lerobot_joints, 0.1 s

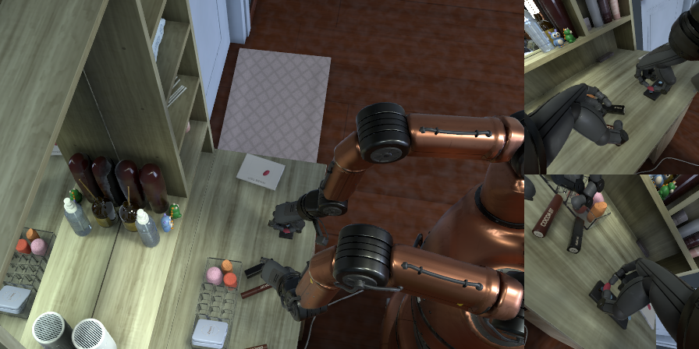R joints -22 74 -25 105 10 -29 4, 517 -82 26, 1 0 -100, 100 0 1, 6, tips 15 25 90, 15 51 92, 5 37 56, -8 35 50. L joints -9 67 -21 103 -58 -39 57, 504 35 70, -14 -49 -86, -96 27 0, 19, tips 13 -17 90, 14 -62 91, 5 -36 62, -9 -34 56. Torso joints 171. Camera 382 684 1693, 12 -48 -87, -98 -18 -3
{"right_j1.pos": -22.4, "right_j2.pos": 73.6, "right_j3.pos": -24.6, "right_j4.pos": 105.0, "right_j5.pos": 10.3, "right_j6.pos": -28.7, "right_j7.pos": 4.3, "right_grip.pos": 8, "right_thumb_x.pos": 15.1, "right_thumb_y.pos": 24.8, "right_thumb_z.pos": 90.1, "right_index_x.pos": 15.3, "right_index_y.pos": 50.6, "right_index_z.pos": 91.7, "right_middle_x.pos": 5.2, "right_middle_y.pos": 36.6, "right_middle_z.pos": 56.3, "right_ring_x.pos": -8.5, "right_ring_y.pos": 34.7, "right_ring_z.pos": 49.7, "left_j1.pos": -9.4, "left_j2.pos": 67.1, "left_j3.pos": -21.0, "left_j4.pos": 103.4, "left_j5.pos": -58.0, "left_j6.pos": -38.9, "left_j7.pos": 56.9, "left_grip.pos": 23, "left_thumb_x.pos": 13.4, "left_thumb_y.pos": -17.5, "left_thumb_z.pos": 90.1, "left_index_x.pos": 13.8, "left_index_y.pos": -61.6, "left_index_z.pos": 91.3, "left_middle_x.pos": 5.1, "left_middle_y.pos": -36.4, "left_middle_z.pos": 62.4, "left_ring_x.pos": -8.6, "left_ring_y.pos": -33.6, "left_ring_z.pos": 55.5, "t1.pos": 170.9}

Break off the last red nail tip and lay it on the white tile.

{"right_j1.pos": -21.4, "right_j2.pos": 73.2, "right_j3.pos": -24.4, "right_j4.pos": 104.7, "right_j5.pos": 9.0, "right_j6.pos": -28.5, "right_j7.pos": 4.0, "right_grip.pos": 0, "right_thumb_x.pos": 15.1, "right_thumb_y.pos": 28.8, "right_thumb_z.pos": 89.1, "right_index_x.pos": 16.3, "right_index_y.pos": 45.7, "right_index_z.pos": 89.7, "right_middle_x.pos": 5.2, "right_middle_y.pos": 36.6, "right_middle_z.pos": 56.2, "right_ring_x.pos": -8.4, "right_ring_y.pos": 34.7, "right_ring_z.pos": 49.6, "left_j1.pos": -9.5, "left_j2.pos": 67.1, "left_j3.pos": -21.0, "left_j4.pos": 103.3, "left_j5.pos": -58.0, "left_j6.pos": -38.8, "left_j7.pos": 56.9, "left_grip.pos": 24, "left_thumb_x.pos": 13.4, "left_thumb_y.pos": -17.2, "left_thumb_z.pos": 90.1, "left_index_x.pos": 13.2, "left_index_y.pos": -61.6, "left_index_z.pos": 91.0, "left_middle_x.pos": 5.1, "left_middle_y.pos": -36.4, "left_middle_z.pos": 62.5, "left_ring_x.pos": -8.6, "left_ring_y.pos": -33.6, "left_ring_z.pos": 55.0, "t1.pos": 170.9}
